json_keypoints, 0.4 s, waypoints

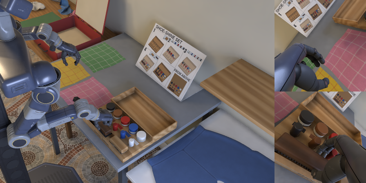R 328 -202 56, 0 0 -100, 100 8 0, 34, tips 16 22 124, 23 72 125, 6 71 125, -10 43 56, -22 42 51. L 363 194 183, 0 -1 -100, -94 33 0, 35, tips 15 -22 125, 24 -71 125, 6 -72 126, -10 -40 66, -22 -39 60. Base. Camera -196 -1164 1290, 45 59 -67, 82 -58 4
{"right": {"points": [327.5, -201.9, 175.9, 300.7, -204.2, 55.9, 354.6, -199.7, 56.0], "thumb": [15.5, 22.4, 124.3], "index": [23.3, 71.5, 125.3], "middle": [6.2, 71.4, 125.1], "ring": [-9.9, 43.0, 55.9], "little": [-21.8, 41.6, 50.9]}, "left": {"points": [363.1, 194.5, 303.3, 336.9, 202.5, 183.3, 388.6, 184.5, 183.3], "thumb": [14.9, -21.8, 124.5], "index": [24.1, -71.1, 125.5], "middle": [6.3, -71.9, 125.6], "ring": [-9.9, -40.2, 66.1], "little": [-21.6, -39.1, 59.6]}, "base": [0.0, 0.0, 0.000]}

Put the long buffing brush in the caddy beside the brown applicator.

{"right": {"points": [327.4, -202.0, 169.9, 308.0, -203.6, 49.9, 347.4, -200.3, 50.0], "thumb": [17.3, 50.3, 115.9], "index": [22.2, 57.2, 121.8], "middle": [6.1, 57.6, 119.9], "ring": [-10.2, 42.4, 56.2], "little": [-21.3, 41.1, 51.2]}, "left": {"points": [363.6, 193.6, 303.3, 337.8, 201.9, 183.3, 388.9, 183.7, 183.3], "thumb": [15.0, -21.6, 124.5], "middle": [6.8, -71.9, 125.5], "ring": [-9.9, -40.2, 66.0], "little": [-21.2, -39.2, 59.1]}, "base": [0.0, -0.1, 0.000]}
